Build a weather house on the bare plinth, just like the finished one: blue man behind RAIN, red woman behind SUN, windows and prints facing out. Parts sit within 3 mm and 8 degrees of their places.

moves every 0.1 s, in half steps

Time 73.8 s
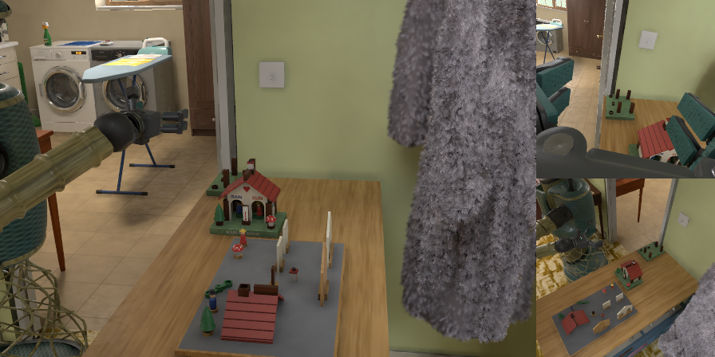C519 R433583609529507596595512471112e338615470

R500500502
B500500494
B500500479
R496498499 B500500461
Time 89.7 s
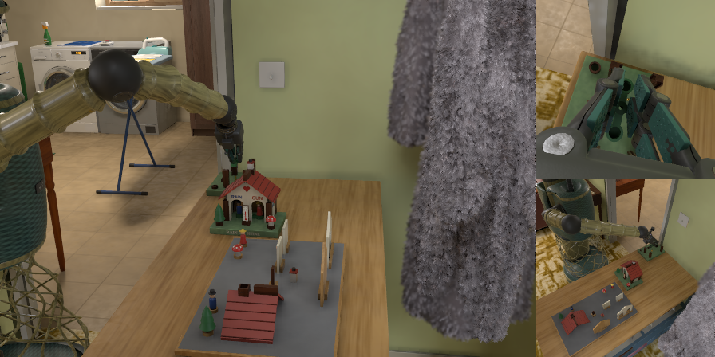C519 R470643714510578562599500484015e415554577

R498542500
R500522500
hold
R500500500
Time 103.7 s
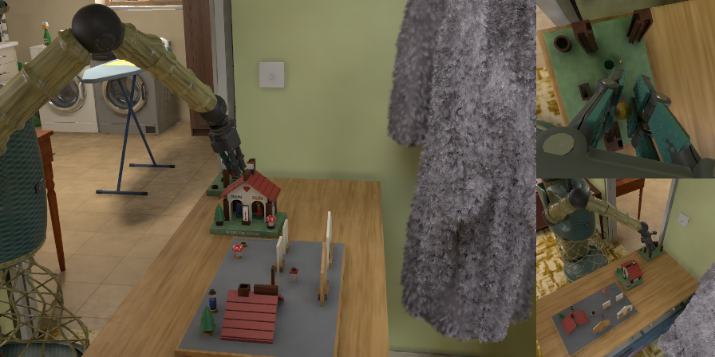C519 R471650705525592531577500437015e400530605

hold
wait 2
R500502500
R500504500
R500506500e502502502
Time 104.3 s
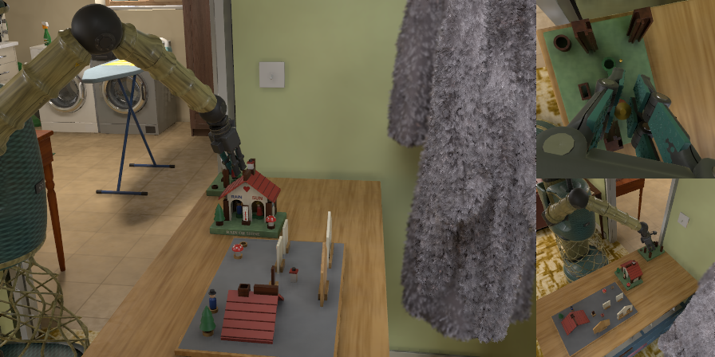C519 R471651705525592531577500437015e400530605

R500508500e502502504
R500510500e502502504
R498508500e500504504
R498508500e500504502
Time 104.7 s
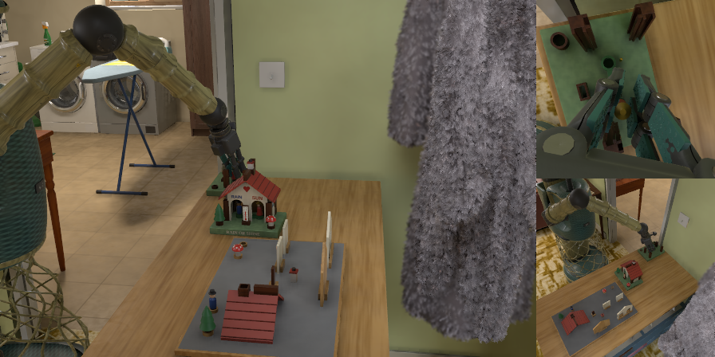C519 R471653705525592531577500437015e400531605

R500508500e502502502
Re502500502
hold
hold
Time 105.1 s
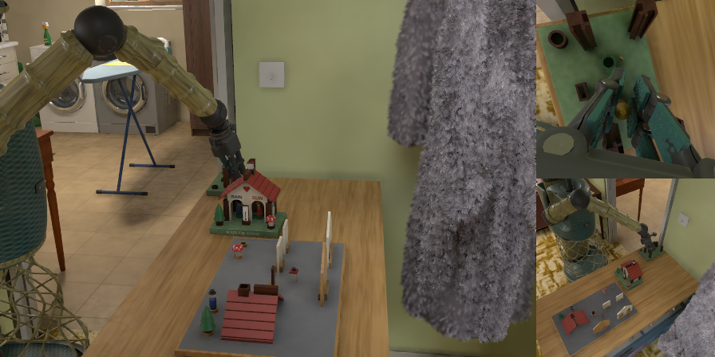C519 R471654705525592531577500437015e401531606

hold
R500500500500500502512
hold
hold
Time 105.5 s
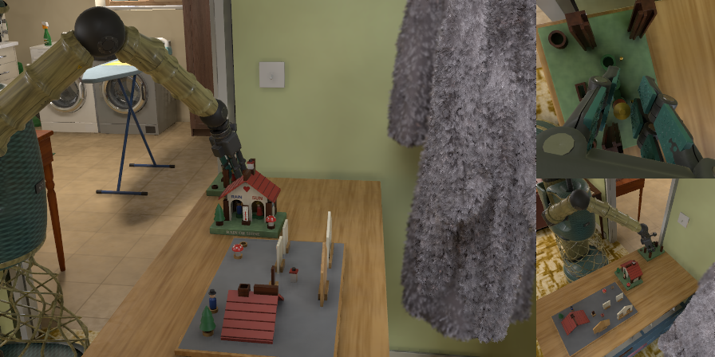C519 R471654705525592531577501436027e401531605

hold
hold
hold
R498476500e490488497
R498450500e483478488
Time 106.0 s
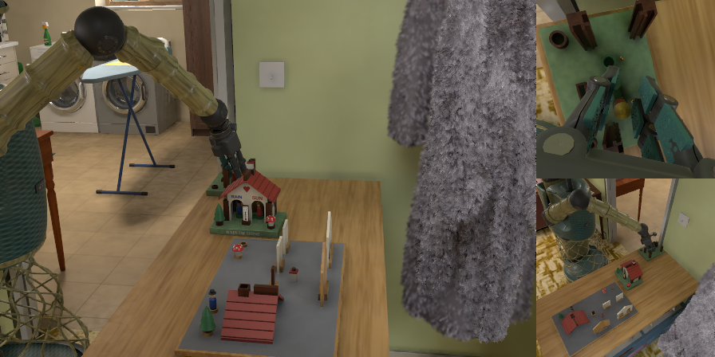C519 R471652705524592531577501436027e400531605

R498422498500504498500e474468483
R500408496500508500505e466460482
R500398486500516500500e454450485
R499398474500524500500e446444488
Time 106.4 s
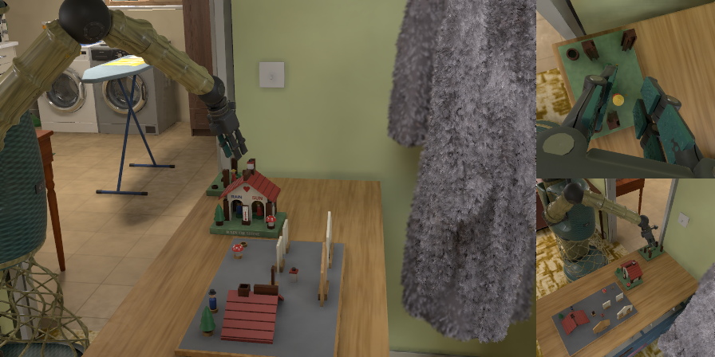C519 R471633704527592529573500431032e393522601

R499406454500528502500e450450469
R498422432500530502500e456458453
R500448411498532502500
R500470399498532500500
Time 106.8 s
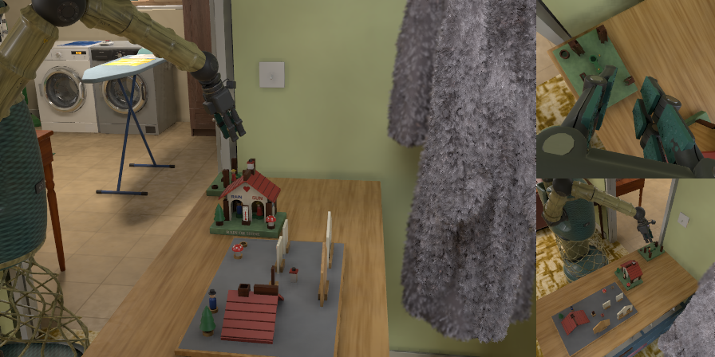C519 R471616689532592522556501417032e382511593

R498486396498534500500
R500496391500536502500e464476454
R500500391500536502500e469480455
R500504391498536502500e463478474
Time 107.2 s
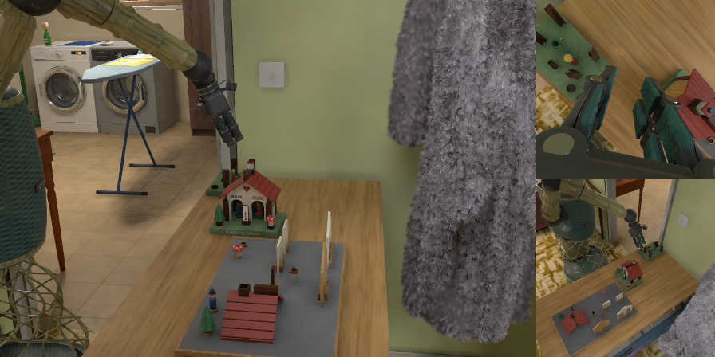C519 R470615666536592513532501405032e373505584

R498500396498538502500e456474489
R497500400498538502500e467482478
R498500398498538502500e476490465
R500502397498538502500
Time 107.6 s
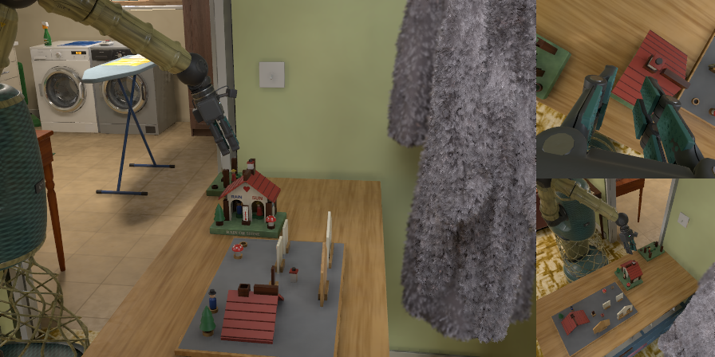C519 R470615643537593502504501400032e365501577

R499500401498536502500
R497500406498536502500
R499500405498538500500
R499500403498538502500e477486507
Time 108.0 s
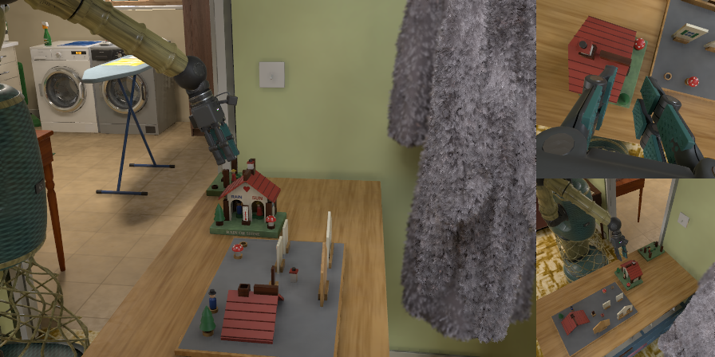C519 R470615622536593492476501403032e360499574

R497500406498538502500e478488504
R497500406500538500500e484492502
R499502405500538502500e488494501
R499500405498536502500
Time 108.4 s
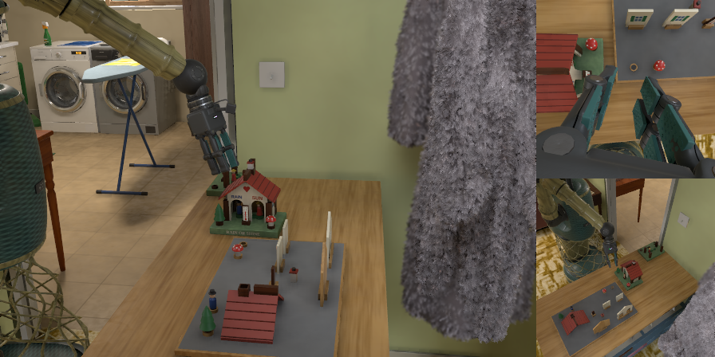C519 R469615601531594483450501414032e356497574

R497498406498536502500
R497498404500538500500e498506464
R499500401500538500500e503508457
R499502400500538502500e503506475
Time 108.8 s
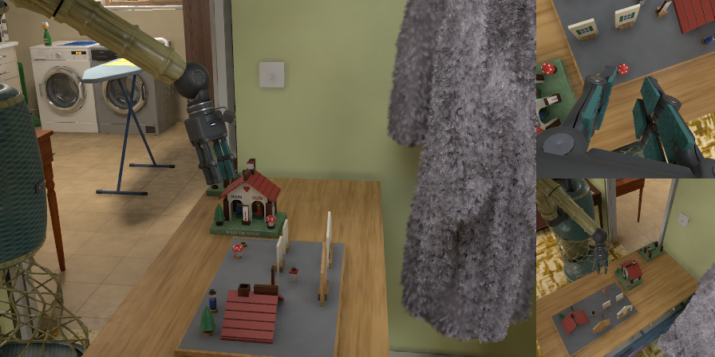C519 R469615580524594476428501431032e355498567

R499500401500536502500
R497498404498536500500
R496500398500538500500
R498502396500538502500
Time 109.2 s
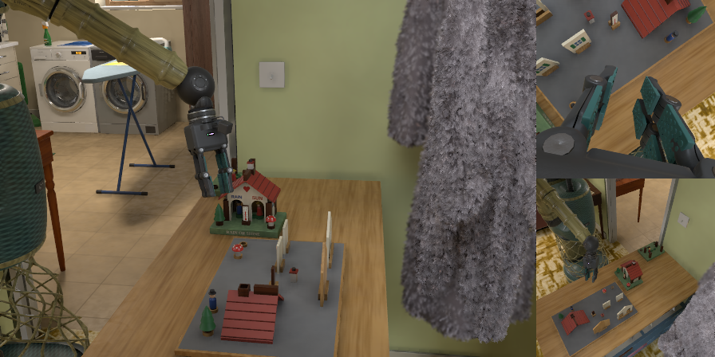C519 R468615558516594470411501454032e356499563

R498500394500536502500
R498500394500536500500e512512484
R498502392500536500500
R498510396498534500500
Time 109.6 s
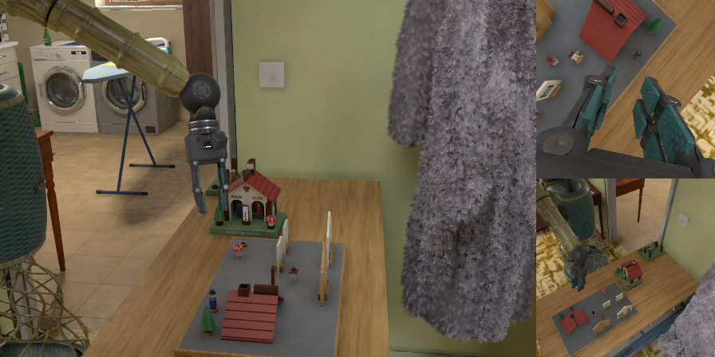C519 R468615534507595468402500480032e358502557

R497530402498532500500
R498552412500530500500
R498574432500530500500
R499588454500528500500e552540478
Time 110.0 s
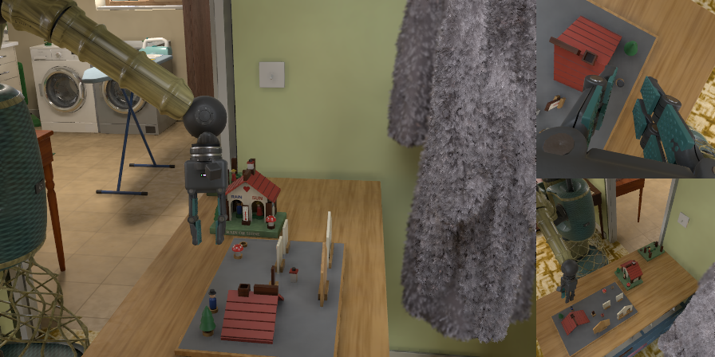C519 R467626515499595468400500503032e366509551

R499586474500522500500e543540471
R499574488500516500500e536534480
R500558496e530524495
R500540502e520516500
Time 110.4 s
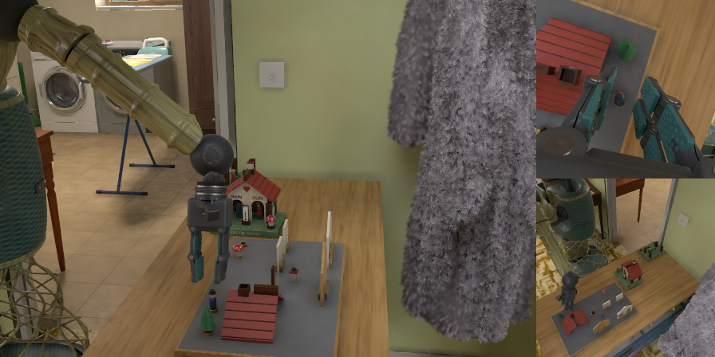C519 R467642511494595469401499516032e375516547

R498520504e510508501
R498506502500502500500e502502500
hold
hold
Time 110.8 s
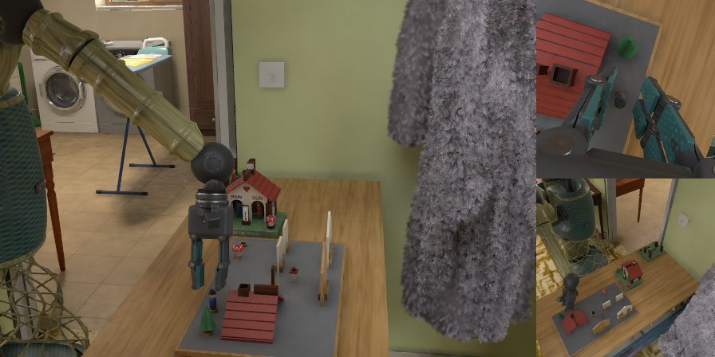C519 R467645511494595469401499517032e376517547

hold
hold
R500514500
R500532502
R500542502
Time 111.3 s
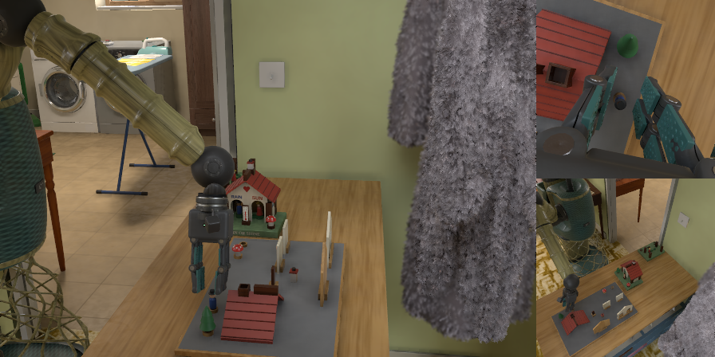C519 R467648511494595469401499517032e378519547

R498540500
R498532500
R500522502
R500512502
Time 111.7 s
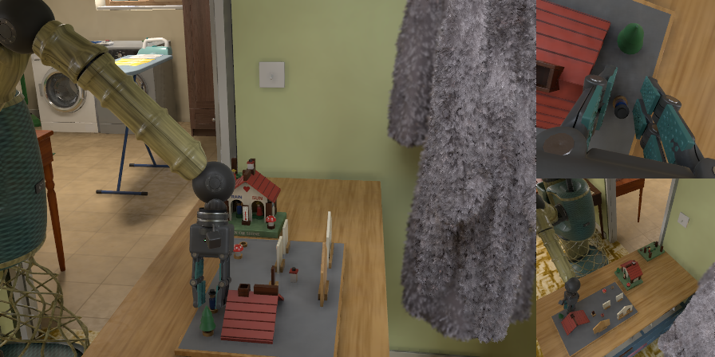C519 R467656511494595469401499517032e381522546

hold
hold
R498498500500500500477
hold
